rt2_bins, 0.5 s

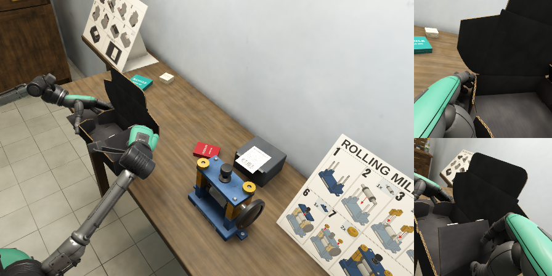R 638 -132 909, 5 47 -88, 68 63 37, 18, tips 15 23 125, 15 69 125, 6 43 74, -10 40 66, -22 39 60. L 616 78 854, 6 -79 -61, -100 -10 2, 96, tips 14 27 114, 22 -123 113, 4 -122 116, -12 -117 116, -23 -81 109. Base. Camera 377 -727 1559, 49 53 -69, 78 -62 7

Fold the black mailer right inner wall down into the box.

0 128 133 120 114 102 195 205 128 128 128 128 129 128 128 128 128 128 128 128 128 128 128 128 128 128 128 128 128 0 128 128 128 128 128 128 128 128 128 128 128 128 125 127 128 128 128 128
